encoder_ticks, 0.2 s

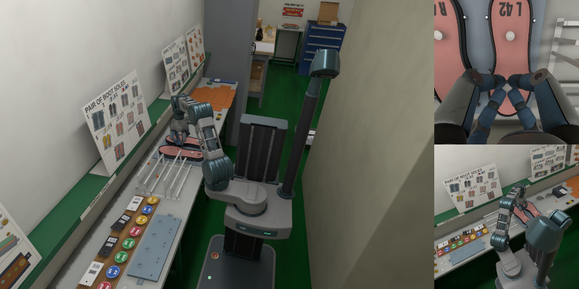R joints 92 48 37 73 1 71 -97, -302 -465 953, 1 1 -100, 72 -69 0, 12, tips 0 -15 156, 16 0 157, 0 16 156, -14 0 157. Torso joints 578. Base. Camera 967 -11 1855, -81 -15 -56, -21 98 5
3094,2592,2469,2876,2058,2854,947,12,0,-15,156,16,0,157,0,16,156,-14,0,157,578,0,0,2048

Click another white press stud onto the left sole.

3121,2546,2517,2809,2051,2866,972,0,0,-12,155,9,0,153,0,10,154,-7,0,153,578,0,0,2048
